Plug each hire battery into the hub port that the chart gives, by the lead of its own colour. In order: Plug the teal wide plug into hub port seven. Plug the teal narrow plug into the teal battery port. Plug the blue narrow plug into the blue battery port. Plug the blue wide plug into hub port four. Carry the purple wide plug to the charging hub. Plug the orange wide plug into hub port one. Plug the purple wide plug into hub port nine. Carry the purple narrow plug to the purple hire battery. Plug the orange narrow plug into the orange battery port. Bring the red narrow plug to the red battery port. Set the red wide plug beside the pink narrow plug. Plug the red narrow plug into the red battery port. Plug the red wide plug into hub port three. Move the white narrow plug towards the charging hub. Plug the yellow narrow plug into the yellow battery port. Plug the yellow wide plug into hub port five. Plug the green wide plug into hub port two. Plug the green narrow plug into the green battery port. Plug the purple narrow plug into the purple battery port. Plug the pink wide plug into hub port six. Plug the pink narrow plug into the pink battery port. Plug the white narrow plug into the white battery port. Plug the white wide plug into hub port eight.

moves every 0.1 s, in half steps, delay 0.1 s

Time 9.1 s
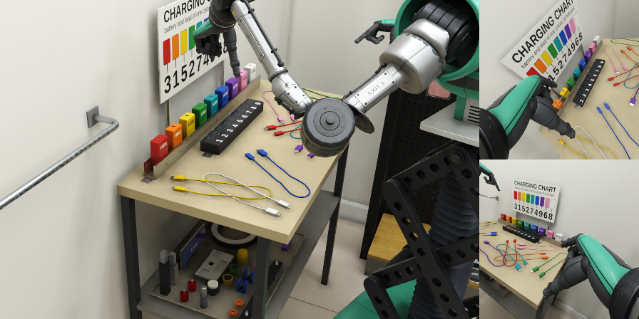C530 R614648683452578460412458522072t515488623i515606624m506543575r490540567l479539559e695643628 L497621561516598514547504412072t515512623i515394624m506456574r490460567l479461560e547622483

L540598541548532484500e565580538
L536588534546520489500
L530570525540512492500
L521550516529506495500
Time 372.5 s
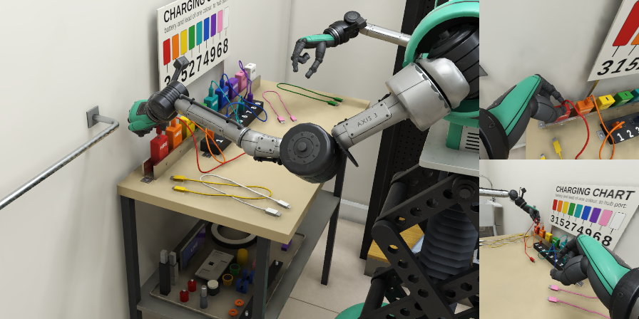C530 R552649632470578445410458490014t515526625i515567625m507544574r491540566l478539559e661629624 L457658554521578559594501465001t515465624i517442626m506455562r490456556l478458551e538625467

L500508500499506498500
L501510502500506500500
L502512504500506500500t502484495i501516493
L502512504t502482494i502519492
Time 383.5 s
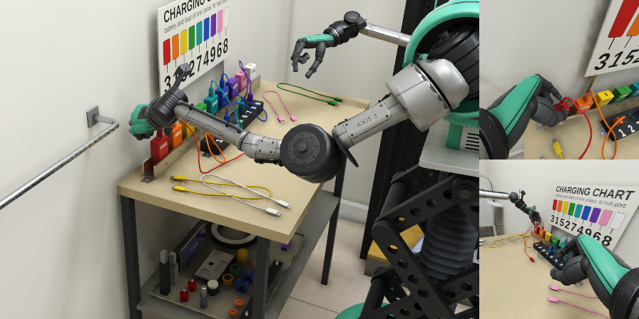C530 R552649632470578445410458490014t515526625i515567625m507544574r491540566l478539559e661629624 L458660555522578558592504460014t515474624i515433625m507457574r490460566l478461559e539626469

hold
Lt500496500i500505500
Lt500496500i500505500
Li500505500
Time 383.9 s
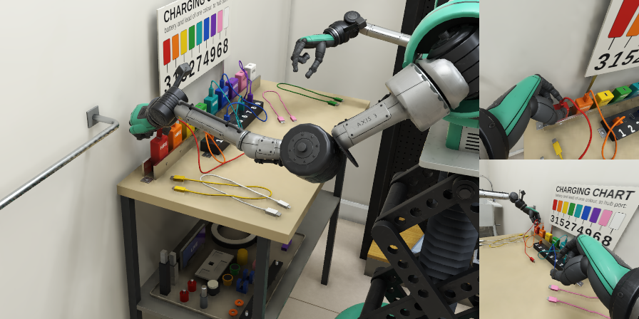C530 R552649632470578445410458490014t515526625i515567625m507544574r491540566l478539559e661629624 L458660556522578558592504460006t515469624i515438625m507457574r490460566l478461559e539626469

Lt500496500i500505500
Lt501500500i500501500
Lt501488496i502513495m500500499r500500499l501500499
Lt503476491i505524489m500500497r500500497l501500497
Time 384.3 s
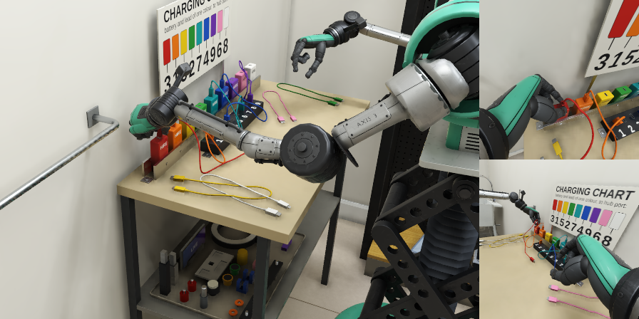C530 R552649632470578445410458490014t515526625i515567625m507544574r491540566l478539559e661629624 L458660556522578558592504460003t515467624i516441626m507457574r490460566l478461559e538626469

Lt504468485i507531483
Li506530484m500500497r500500497l501500497
Lt504468485i506531484m500500497r500500497l501500498
Lt505469485m500500497l501500498
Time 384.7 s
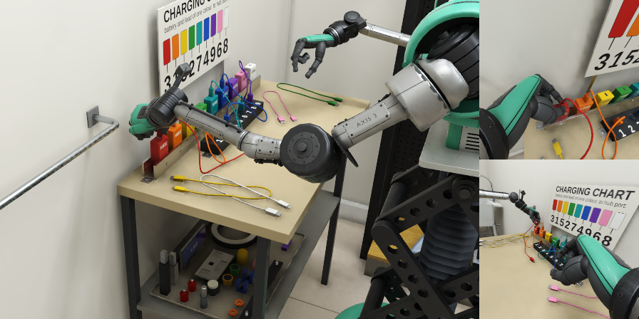C530 R552649632470578445410458490014t515526625i515567625m507544574r491540566l478539559e661629624 L458660556522578558592504460000t514465624i516443625m507456570r490460562l479461556e538626469

Li506531483m500500497r500500497l500500498
hold
Lt505470486m500500497r500499497l500500498
L497500499
L497502497500502500500m500500497r500499498l500499498
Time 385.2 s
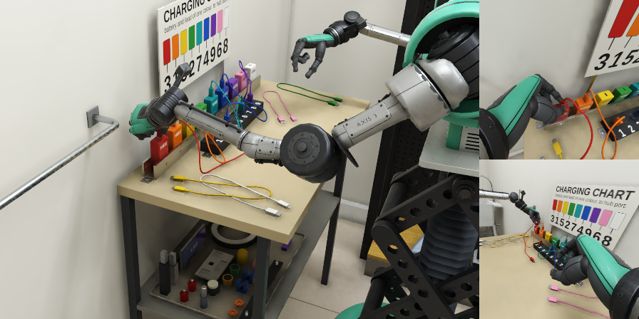C530 R552649632470578445410458490014t515526625i515567625m507544574r491540566l478539559e661629624 L458660556522578558592504460000t514464624i516443625m507456566r490460559l479461553e539626469

L496502495500504500500
L497504499500504500500
L498506501m500499499r499499499l500499499
L501506502498502501500
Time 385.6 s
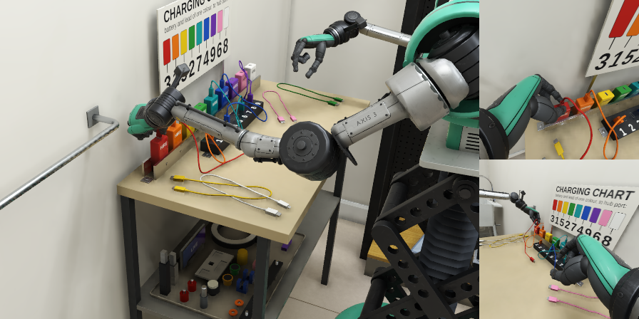C530 R552649632470578445410458490014t515526625i515567625m507544574r491540566l478539559e661629624 L457660555523578558591504458000t516464624i516443625m507456564r490459557l479460552e538625469

hold
Lr500498499l500499500
hold
hold
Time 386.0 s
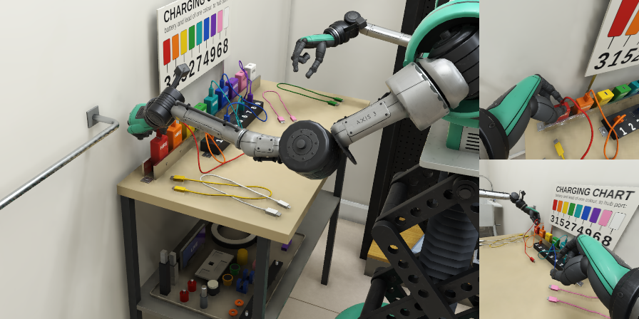C530 R552649632470578445410458490014t515526625i515567625m507544574r491540566l478539559e661629624 L457661555523579557590504457000t516464624i516443625m507455563r490457556l478459551e538625470

L499510498499504498500
L498514496500506500500
L498516501500506500500
L502520504
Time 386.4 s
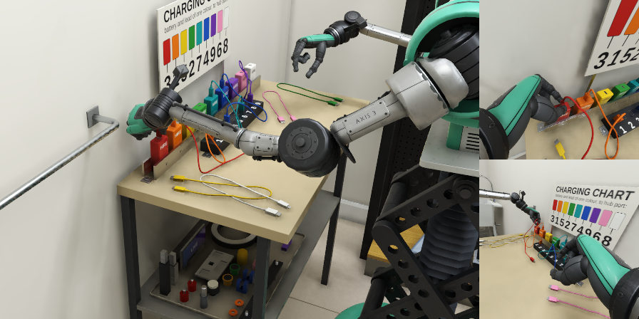C530 R552649632469578445410458490014t515526625i515567625m507544574r491540566l478539559e661629624 L457661555524578557589505455000t517465624i516443625m507455563r490457556l478458551e537625471

L504522498
L503522492
L504522494t500469485
L504524500
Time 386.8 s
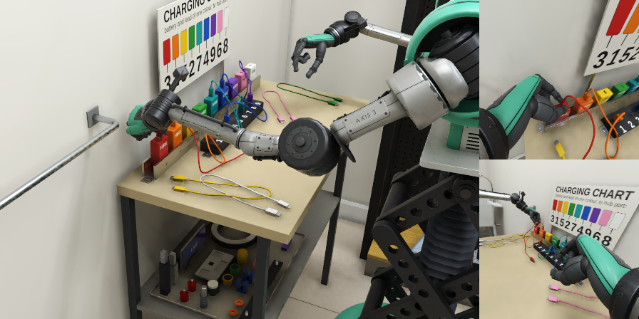C530 R552649632469578445410458490014t515526625i515567625m507544574r491540566l478539559e661629624 L457661555525578557589505454000t518465624i516443625m507455563r490457556l478458551e537625471

hold
L501522497
hold
hold
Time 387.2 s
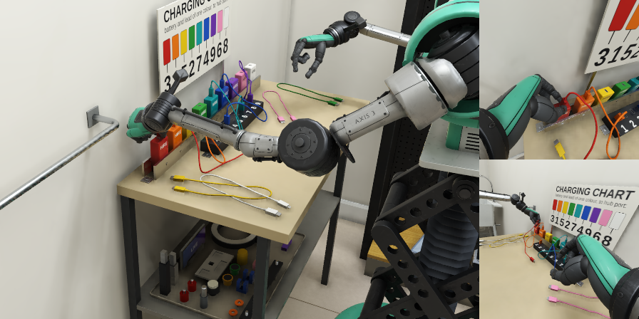C530 R552649632470578445410458490014t515526625i515567625m507544574r491540566l478539559e661629624 L457663556525578557589505454000t517464624i516443625m507455563r490457556l478458551e538625472

hold
hold
hold
Lt500470486
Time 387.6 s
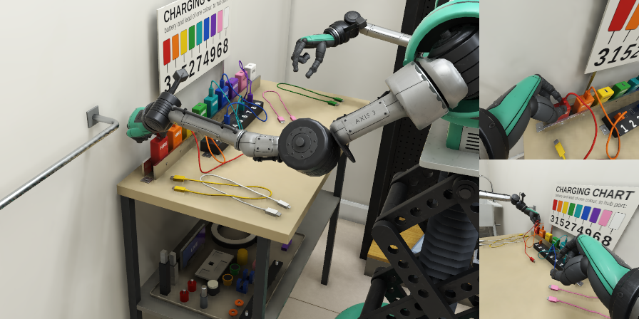C530 R552649632470578445410458490014t515526625i515567625m507544574r491540566l478539559e661629624 L457663556525578557589505454000t517464624i516443625m507455563r490457556l478458551e538625472

hold
L503512497
hold
hold
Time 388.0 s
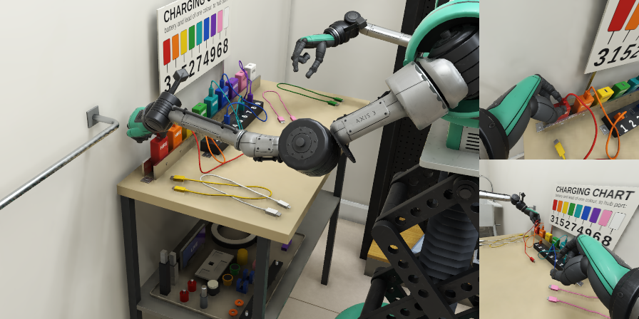C530 R552649632469578445410458490014t515526625i515567625m507544574r491540566l478539559e661629624 L457663556525578557589505454000t516464624i516443625m507455563r490457556l478458551e538625472

L500512491t502466482i507536478
L501512488t502465482i507537478
L501514493t502465481i507537477
L501514497
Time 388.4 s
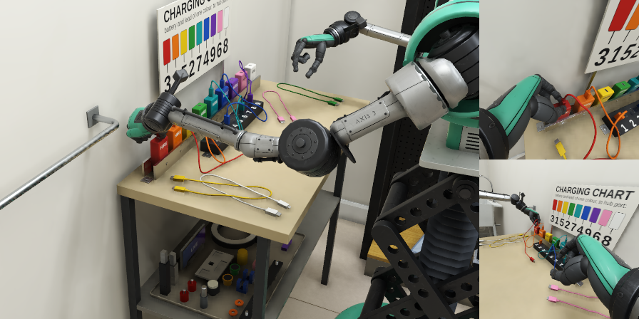C530 R552649632470578445410458490014t515526625i515567625m507544574r491540566l478539559e661629624 L457663555525578557589505454000t516464624i517443625m507455563r490457556l478458551e538625471

L502512495
L502514490
L503514492
L502514495
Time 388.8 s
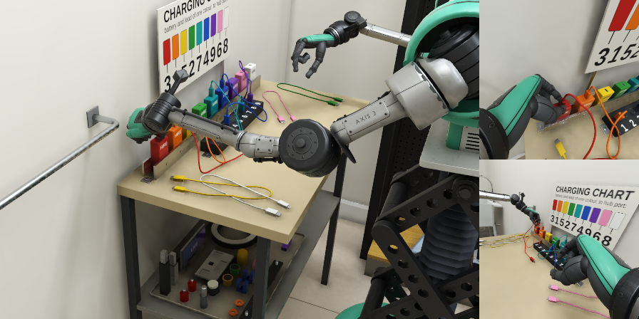C530 R552649632470578445410458490014t515526625i515567625m507544574r491540566l478539559e661629624 L457663555525578557589505454000t516463623i517442625m507455563r490457556l478458551e538625471

hold
hold
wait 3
L501516493
L500518491
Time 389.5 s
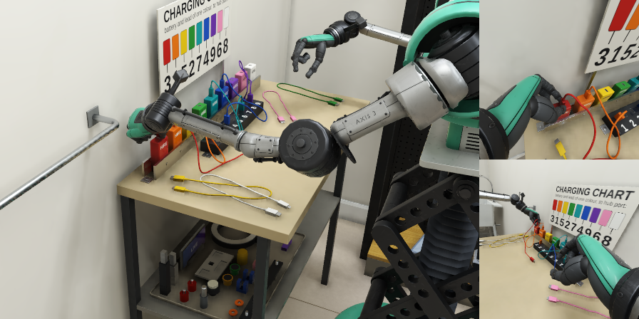C530 R552649632470578445410458490014t515526625i515567625m507544574r491540566l478539559e661629624 L457663555525578557589505454000t516463623i517442625m507455563r490457556l478458551e538625471

L501520493
L503522497
L504522494
L504522489
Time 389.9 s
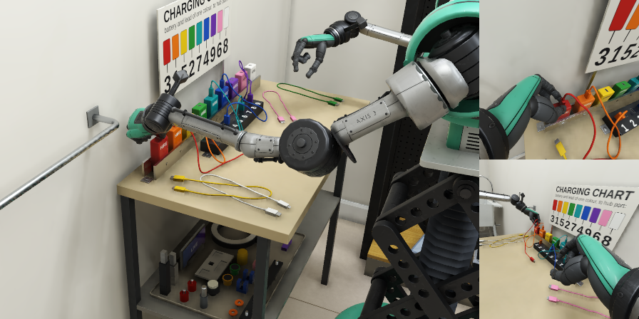C530 R553649632469578445410458490014t515526625i515567625m507544574r491540566l478539559e661629624 L457663555525578557589505454000t516463623i517443625m507455563r490457556l478458551e538625471

L504524494
L505524498t502467483
hold
L505522496
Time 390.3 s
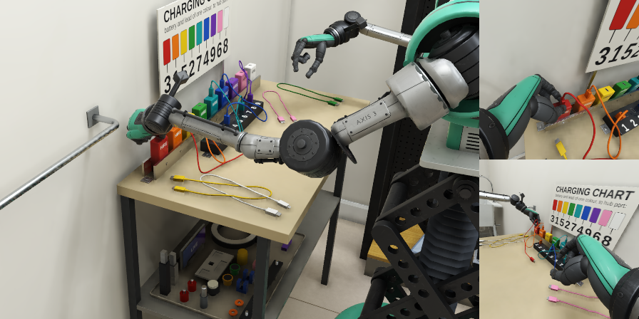C530 R552649632469578445410458490014t515526625i515567625m507544574r491540566l478539559e661629624 L457663555525578557589506455000t517463623i517442626m507455563r490457556l478458551e538625471

hold
hold
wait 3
L502512495t500482493i503522491
L500502496t500499500i500501500
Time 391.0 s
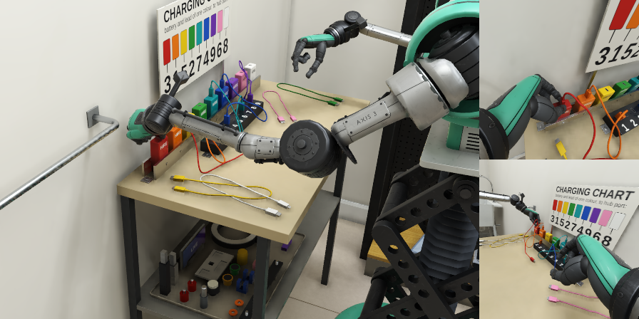C530 R552649632469578445410458490014t515526625i515567625m507544574r491540566l478539559e661629624 L457663555525578557589506454000t517463623i517442626m507455563r490457556l478458551e538625471

L500502496t500501500i500499500
L500502496t500501500i500499500
L500494496t500502499i500499499
L499486494i500499499
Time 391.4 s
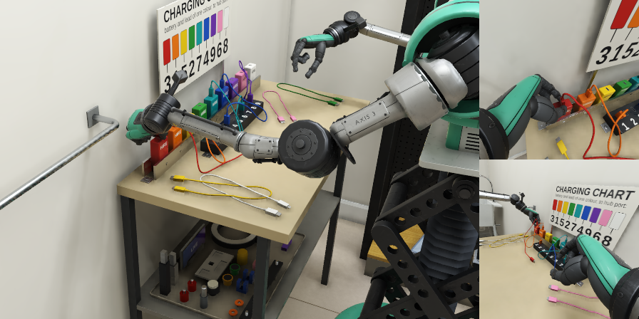C530 R552649632470578445410458490014t515526625i515567625m507544574r491540566l478539559e661629624 L457664554526579556589504454003t517465624i516438626m507455563r490457556l478458551e538625471

L497474488t499507500i500495499m500500502r500502504l500501503
L495464485t499506501i499495500m500501507r500501503
L494448476i499497500m500502508r500502507l501502506
L493436470t499502501m499501507r500500504l501501503
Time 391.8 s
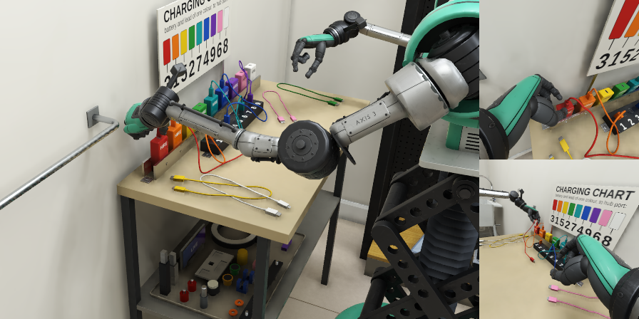C530 R552649632470578445410458490014t515526625i515567625m507544574r491540566l478539559e661629624 L456657551525579556589504454011t516471624i516434625m507456568r490458559l478459554e537624468

L498430466m499501503r500500504l500500503e488478464
L505432463500502500500m500500502r500500502l500500502e492482458
L527450457501504502500m500499502r500500502
L552474453502506504500
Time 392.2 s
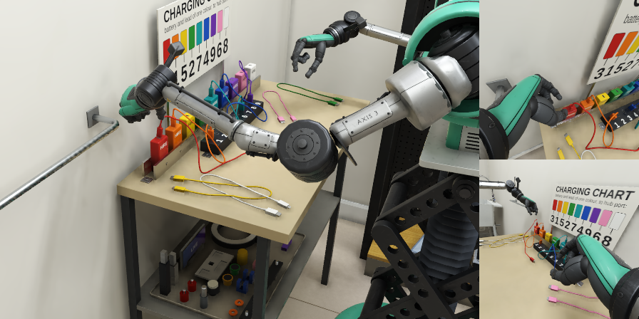C530 R552649632470578445410458490014t515526625i515567625m507544574r491540566l478539559e661629624 L457643544525579556588505454012t515472624i515434625m506457572r490459564l478460558e536621461

L573498448502508505500r500501501l501500501
L588510446504508505500r500501501
L597516446505508507500
L597518446505510507500r500500501l500501501
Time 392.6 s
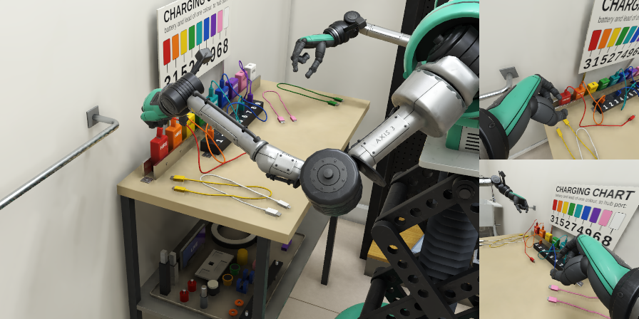C530 R552649632470578445410458490014t515526625i515567625m507544574r491540566l478539559e661629624 L472643533524579556586509450012t515472624i515434625m506456574r490459565l479460559e544626444

L595518447503510507500r500500501
L589516450502510505500
L572512460503508503500
L549510472503506503500
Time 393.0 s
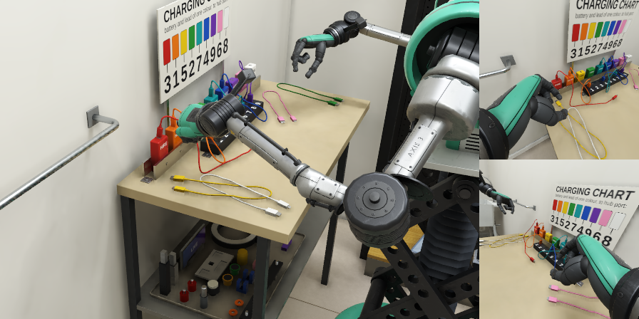C530 R552649632470578445410458490014t515526625i515567625m507544574r491540566l478539559e661629624 L489646523523579556583515446012t515472624i515434625m506456574r490460566l478461560e559625425

L525506487
hold
hold
hold
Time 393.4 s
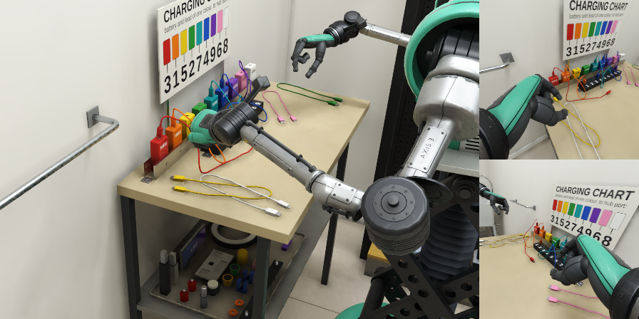C530 R552649632470578445410458490014t515526625i515567625m507544574r491540566l478539559e661629624 L496647520523579557581517444012t515472624i515434625m506456574r490460566l478461560e564624419

hold
L490498507499498498500t500501500i500499500
L473496518499496498500
L450494535498494496500
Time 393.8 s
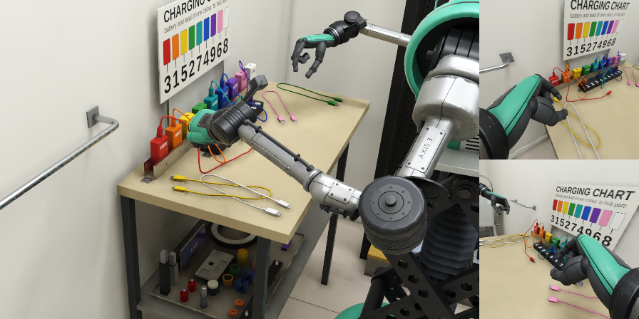C530 R552649632470578445410458490014t515526625i515567625m507544574r491540566l478539559e661629624 L495647521524579557582516444013t515473624i516433625m506456574r490460566l478461560e563624420

L432494550498492495500
L421492559498490495500
L416492563498488495500
L413490565496486495500
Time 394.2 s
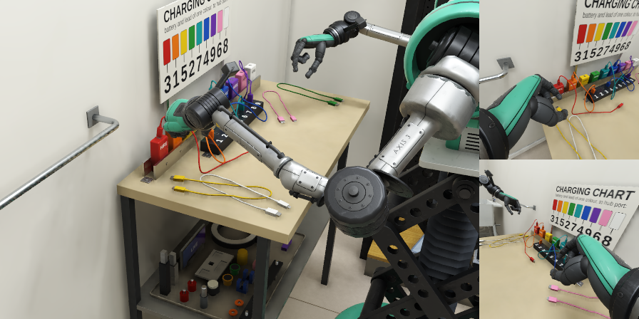C530 R552649632470578446410458490014t515526625i515567625m507544574r491540566l478539559e661629624 L480645531524579557585512449014t515473624i516433625m506456574r490460566l478461560e553627433

L412492563496486495500
L415494559498488495500
L424500555498488495500
L442512543498490496500
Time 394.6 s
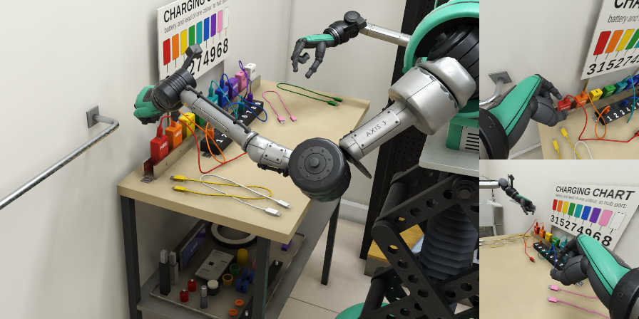C530 R552649632470578446410458490014t515526625i515567625m507544574r491540566l478539559e661629624 L462644544523578557589506456014t515473624i516433625m506456574r490460566l478461560e540625453

L461524526499492498500
L481526511499494498500
L495520502
L499512498
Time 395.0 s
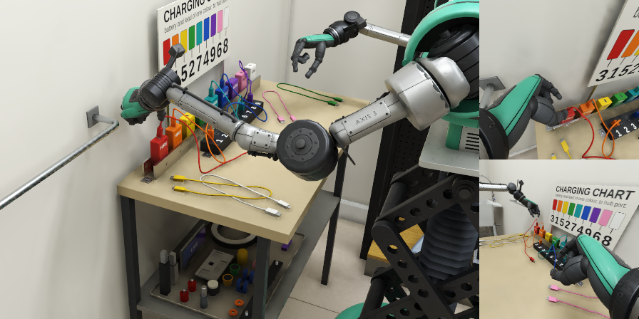C530 R552649632470578445410458490014t515526625i515567625m507544574r491540566l478539559e661629624 L455648550523578558591503460014t515473624i516433625m506456574r490460566l478461560e536622464

hold
hold
L500500500
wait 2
L503506503
L505514507
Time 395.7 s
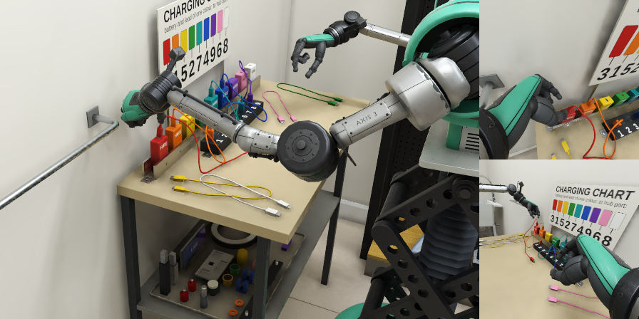C530 R552649632470578445410458490014t515526625i515567625m507544574r491540566l478539559e661629624 L455649550522579558592504460014t515473624i516433625m506456574r490460566l478461560e536623465

L507526512
L509532516
L510532517
L509528516
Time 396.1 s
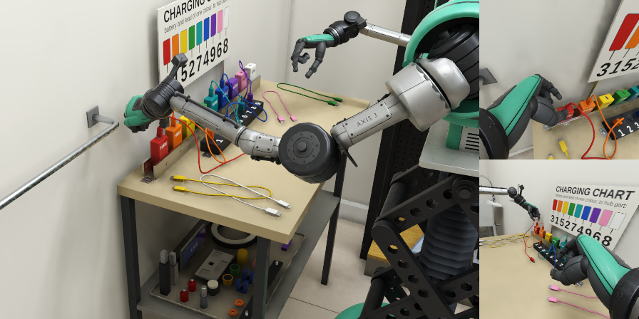C530 R552649632470578445410458490014t515526625i515567625m507544574r491540566l478539559e661629624 L456654552522579558592504460014t515473624i516433625m506456574r490460566l478461560e537625466

L505522511
L504516509
L503510507
L502506504
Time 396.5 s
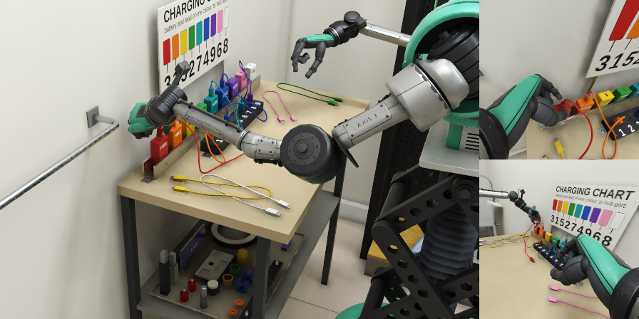C530 R552649632470578445410458490014t515526625i515567625m507544574r491540566l478539559e661629624 L458659554522579558592504460014t515473624i516433625m506456574r490460566l478461560e538626468

L501502502
hold
L500500500
hold
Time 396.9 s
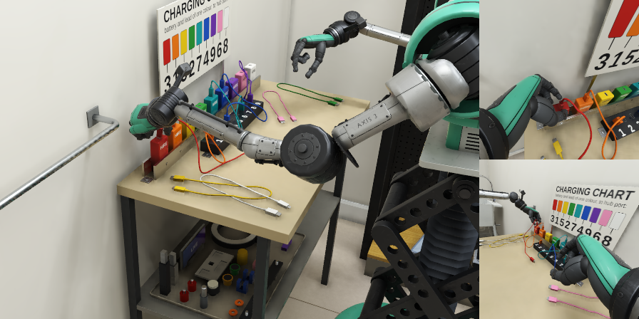C530 R552649632470578445410458490014t515526625i515567625m507544574r491540566l478539559e661629624 L458660555522579558592504460014t515473624i516433625m506456574r490460566l478461560e539626468

Lt500497500i500502500
Lt500495500i500504500
Lt500495500
Lt500496500i500504500
Lt500496500i500504500
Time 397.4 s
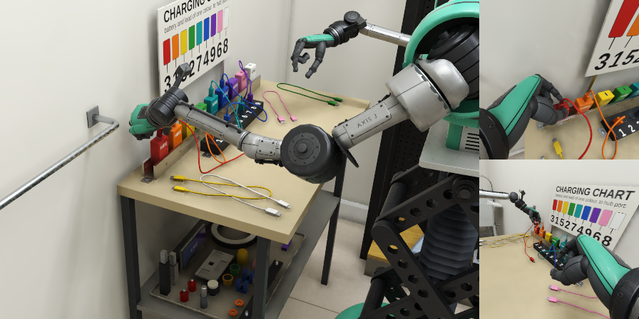C530 R552649632470578445410458490014t515526625i515567625m507544574r491540566l478539559e661629624 L458660555522579558592504460008t515469624i516436625m506456574r490460566l478461560e539626468

Lt500496500i500505500
Lt500496500i500505500
Lt499500500i500503500
Lt501486495i502514495m500500499r500500499l501499499
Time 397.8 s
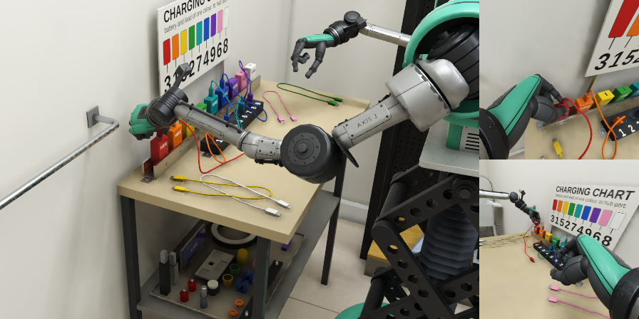C530 R552649632470578445410458490014t515526625i515567625m507544574r491540566l478539559e661629624 L458660555522579558592504460003t515466625i516440626m506456574r490460566l478461560e539626468

Lt503471487i505527487m500500497r500500497l501500497
Lt506461479i508536478l501500497
Lt506463480m500500497r500500497l501500497
Lt505463480i507536479m500500497r500500497l501500497
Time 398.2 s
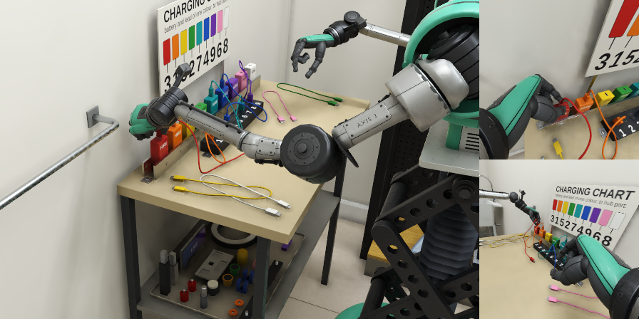C530 R552649632470578445410458490014t515526625i515567625m507544574r491540566l478539559e661629624 L458660555522579558592504460000t515464624i516442625m506456572r490460564l479461558e539626468

Lt506463480m500500497r500500497
Lm500500497r500500497l500500498
hold
Lm500500497r500499497l500499498
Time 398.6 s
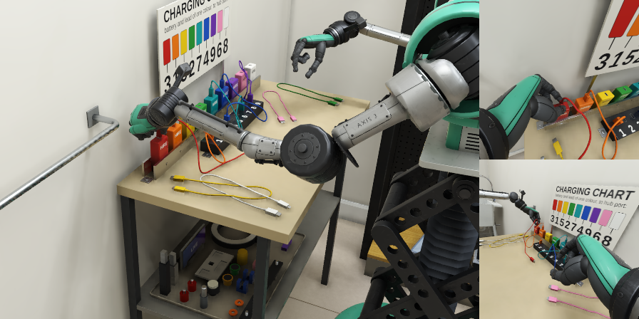C530 R552649632470578445410458490014t515526625i515567625m507544574r491540566l478539559e661629624 L458660555522579558592504460000t515463624i516442625m506456568r490460560l479461554e539626468

L497500499
L496502500500502500500m500500497l500499498
L496502500500504500500m500500497r499499498
L498504501500504500500
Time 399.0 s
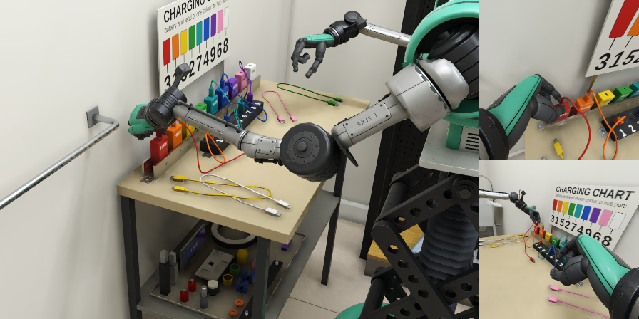C530 R552649632470578445410458490014t515526625i515567625m507544574r491540566l478539559e661629624 L457660555522579558591504459000t515463624i516442625m506456564r490459558l479460552e538626469

hold
L501504502m500499500r500498499l500499499
hold
hold
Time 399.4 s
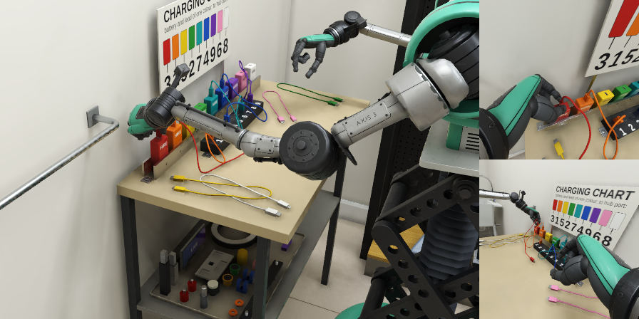C530 R552649632470578445410458490014t515526625i515567625m507544574r491540566l478539559e661629624 L457660555523578557591504458000t516463624i516442625m506455563r490458556l478459551e538625470

hold
hold
L499510498500504500500
L499514498500506500500
L501516502497506499500
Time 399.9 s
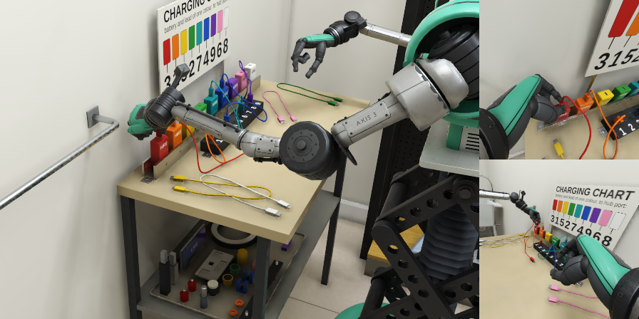C530 R552649632470578445410458490014t515526625i515567625m507544574r491540566l478539559e661629624 L457661555524578557590504457000t517463624i516442625m506455563r490457556l478459550e538625470

L502518505497506499500
L503520501
L504522494
L504522494
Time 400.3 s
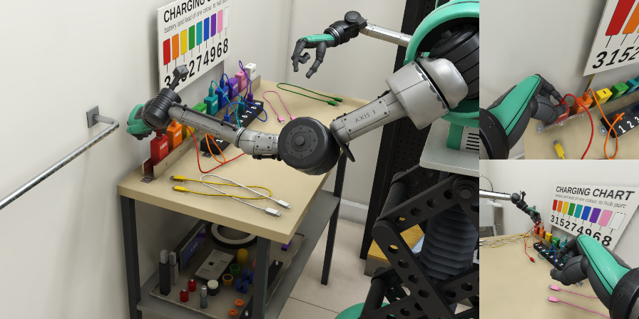C530 R552649632469578445410458490014t515526625i515567625m507544574r491540566l478539559e661629624 L457661556525578557589505454000t519463624i516442625m506455563r490457556l478459550e537624472

L504524500t501464481i508537478
L504522500
L503520497
L502514495t499465481
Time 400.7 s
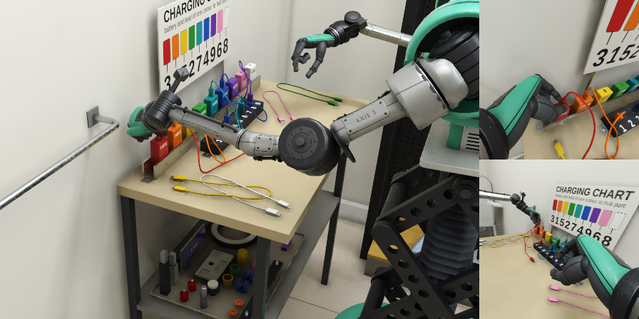C530 R552649632470578445410458490014t515526625i515567625m507544574r491540566l478539559e661629624 L458663556525578557589504454000t520462623i516442625m507455563r490457556l478459550e538625472

hold
hold
hold
hold
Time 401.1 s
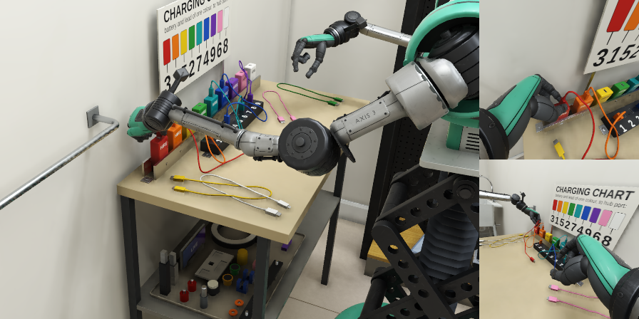C530 R552649632469578445410458490014t515526625i515567625m507544574r491540566l478539559e661629624 L457663556525578557589505454000t520462623i516441625m507455563r490457556l478459550e538625472

hold
L502514490t498466482i508538477
L501514488
L501516493
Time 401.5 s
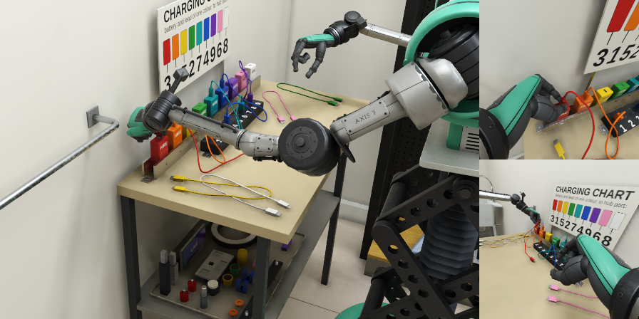C530 R552649632470578445410458490014t515526625i515567625m507544574r491540566l478539559e661629624 L457663556525578557589505454000t519462623i516441625m507455563r490457556l478459550e538625472

L503516497
L504516494
L504516489t497466482
L502516490
